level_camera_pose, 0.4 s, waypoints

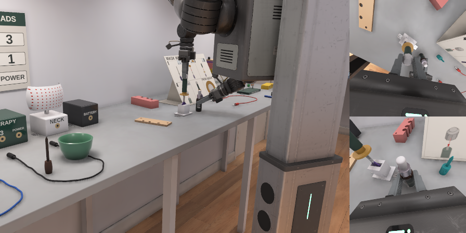R 142 353 1637, -83 52 19, 22 0 97, 29. L 57 205 1560, 0 100 0, 25 0 97, 27. Base. Camera 403, 1 26 97, 100 -4 0
R536588659417552519522500597029 L514551640500600500525500597027 B500500500

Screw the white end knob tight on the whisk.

R536588659417553519522500597000 L514551640500600500527500596052
